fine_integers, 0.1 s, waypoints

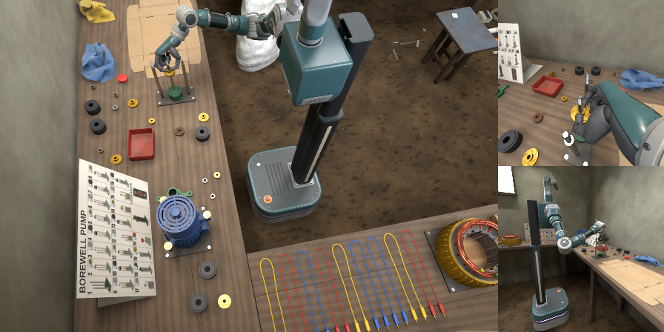R 499 -252 963, 3 61 -79, 100 -5 -1, 5, tips 18 33 106, 19 59 108, 6 45 63, -10 43 56, -22 42 51. Base. Camera 419 714 2036, -12 -42 -90, -98 22 3
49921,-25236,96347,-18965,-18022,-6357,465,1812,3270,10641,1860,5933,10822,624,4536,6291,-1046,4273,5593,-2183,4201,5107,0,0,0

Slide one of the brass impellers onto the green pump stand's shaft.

49921,-25236,89347,-18752,-18276,-6253,108,1777,3863,10323,1927,5148,10418,624,4538,6283,-979,4264,5571,-2114,4126,5105,-20,-77,1
